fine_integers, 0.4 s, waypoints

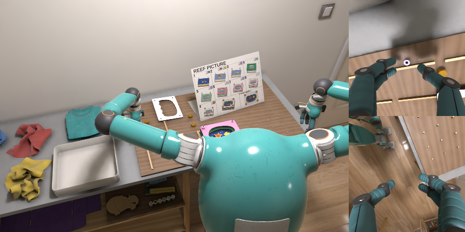R 295 -316 187, -1 1 -100, 99 -13 -1, 49, tips 0 -34 145, 12 32 146, -12 32 146. L 406 490 64, -5 -1 -100, 100 -1 -5, 43, tips 0 31 145, 12 -30 147, -12 -30 146. Base. Camera -611 252 1174, 71 3 -71, 1 -100 -4
29473,-31618,18672,-23510,-20620,54,4859,0,-3367,14540,1152,3196,14647,-1151,3207,14637,40628,49010,6439,-22140,-21868,596,4340,0,3061,14509,1151,-3018,14696,-1151,-2959,14638,0,0,0

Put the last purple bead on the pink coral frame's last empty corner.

29479,-31632,18698,-23509,-20620,53,4882,0,-3456,14545,1151,3145,14653,-1151,3190,14647,40683,49064,3248,-22183,-21796,554,3018,0,2389,14508,1152,-2234,14633,-1151,-2145,14637,5,30,4
